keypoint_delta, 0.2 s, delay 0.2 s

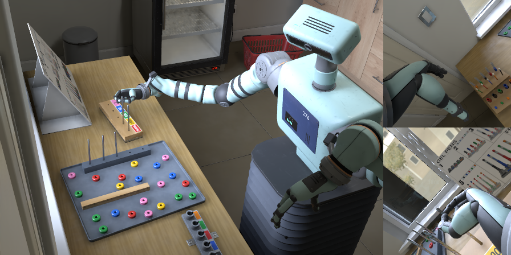R -204 1001 1408, -15 -8 -99, -99 6 14, 0, tips 15 31 90, 16 43 92, 6 38 53. L 259 711 633, 0 100 0, 92 0 39, 81, tips 13 10 103, 18 -89 104, 3 -90 105. Base. Camera 1137, 4 62 79, 100 -6 0

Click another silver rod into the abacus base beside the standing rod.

R500506500500500500500500500t501509495i502490494m500500500 L500500500
